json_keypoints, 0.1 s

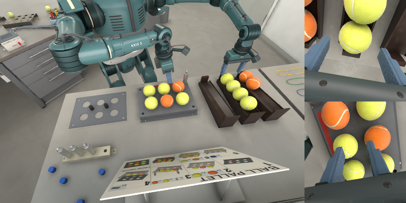R 407 21 164, 9 14 -99, 87 -49 1, 37. L 521 349 102, 0 -1 -100, -45 -89 1, 79. Base. Camera 791 -307 626, -53 31 -79, 57 82 -6
{"right": {"points": [395.9, 3.8, 282.4, 381.9, 34.7, 163.8, 431.8, 6.9, 164.4]}, "left": {"points": [521.3, 349.9, 222.1, 498.5, 304.8, 102.4, 543.7, 393.5, 101.8]}, "base": [0.0, 0.0, 0.000]}

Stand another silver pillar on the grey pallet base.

{"right": {"points": [403.1, -47.6, 281.8, 388.6, -16.8, 163.2, 438.0, -45.4, 163.5]}, "left": {"points": [521.3, 349.8, 222.3, 498.5, 304.8, 102.6, 543.7, 393.5, 102.0]}, "base": [-0.1, 0.1, 0.000]}
